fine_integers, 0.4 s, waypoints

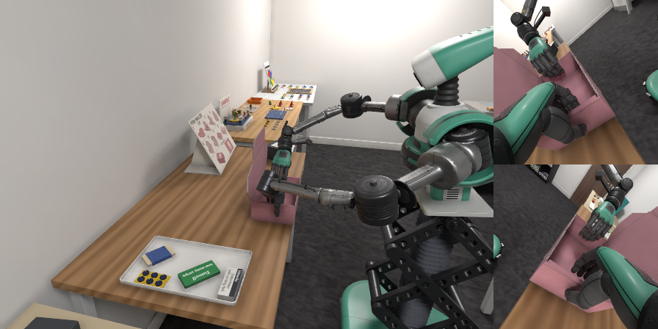R 546 -109 840, 1 15 -99, 0 99 15, 32, tips 15 23 124, 21 70 126, 4 70 125, -12 70 121, -27 73 109. L 538 102 831, -3 -16 -99, 3 99 -16, 31, tips 15 -24 125, 21 -70 125, 4 -70 125, -12 -71 121, -28 -73 109. Base. Camera 425 1076 1437, 21 -89 -40, -97 -24 1
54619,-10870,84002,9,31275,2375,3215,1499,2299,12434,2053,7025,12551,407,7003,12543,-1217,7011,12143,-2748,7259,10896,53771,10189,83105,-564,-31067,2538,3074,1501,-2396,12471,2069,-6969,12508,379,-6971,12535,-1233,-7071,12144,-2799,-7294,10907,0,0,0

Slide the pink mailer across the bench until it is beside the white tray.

54628,-10726,83961,130,31284,2406,1716,1598,3136,12338,2050,7050,12516,409,7051,12489,-1215,6993,12138,-2763,7309,10895,53814,10031,83131,-576,-31064,2578,1633,1510,-3018,12371,2072,-6954,12509,376,-6996,12539,-1237,-7106,12149,-2791,-7279,10906,1335,1008,-1
